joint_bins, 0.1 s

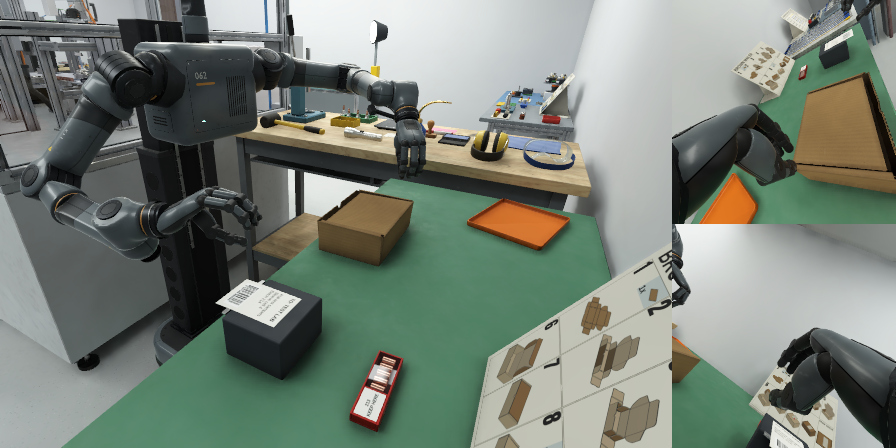R joints -23 38 5 111 -26 26 64, 516 -324 976, 79 38 -48, 43 22 88, 35, tips 17 21 123, 26 73 125, 6 73 125, -15 73 121. L joints 52 72 -52 111 86 -44 -2, 608 159 971, 8 -11 -99, -64 76 -14, 12, tips 17 -29 124, 24 -56 125, 6 -59 125, -14 -58 121. Torso joints 637. Base. Camera 948 -728 1275, -47 76 -44, 84 54 3

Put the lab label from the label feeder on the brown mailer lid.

122 109 135 130 128 126 115 98 128 128 128 128 128 128 128 128 128 128 128 128 128 128 128 128 128 128 128 7 128 127 128 128 128 128 128 129 128 128 129 128 128 128 128 128
